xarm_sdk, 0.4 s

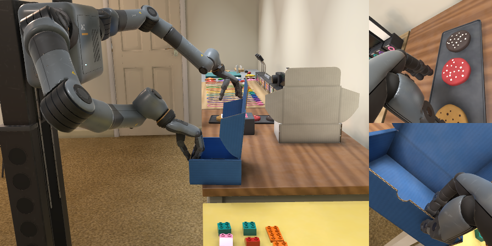R 450 -93 851, 11 1 -99, 99 0 11, 0, tips 17 37 123, 24 52 125, 6 52 125, -13 51 121. L 611 624 907, -2 2 -100, -87 -49 0, 96, tips 17 11 123, 28 -100 125, 6 -105 125, -18 -104 122. Base. Camera 511 -1220 1247, -7 97 -25, 100 6 -4
right.set_servo_cartesian([450.1, -92.6, 850.8, 173.9, -0.4, 90.0])
right.set_gripper_position(0)
right.move_thumb(17.1, 37.3, 123.0)
right.move_index(23.9, 52.0, 124.8)
right.move_middle(5.6, 51.9, 124.5)
right.move_ring(-12.9, 51.0, 120.8)
left.set_servo_cartesian([610.7, 623.8, 907.4, 179.7, 1.3, -60.6])
left.set_gripper_position(850)
left.move_thumb(16.6, 10.5, 122.6)
left.move_index(28.4, -99.8, 125.4)
left.move_middle(5.6, -104.7, 124.8)
left.move_ring(-17.7, -103.6, 121.5)
base.move(0.0, 0.0, 0.0)

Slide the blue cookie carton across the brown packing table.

right.set_servo_cartesian([450.1, -92.6, 850.9, 173.8, -0.3, 90.0])
right.move_thumb(19.1, 52.1, 117.5)
right.move_index(23.0, 44.2, 121.6)
right.move_middle(5.6, 48.7, 122.7)
right.move_ring(-13.0, 48.0, 119.5)
left.set_servo_cartesian([611.1, 622.9, 907.2, 179.7, 1.3, -60.6])
left.set_gripper_position(847)
left.move_thumb(16.7, 10.8, 123.2)
left.move_index(28.6, -104.0, 123.9)
left.move_middle(5.6, -105.0, 124.7)
left.move_ring(-17.3, -103.8, 121.5)
base.move(22.4, 0.0, 0.1)
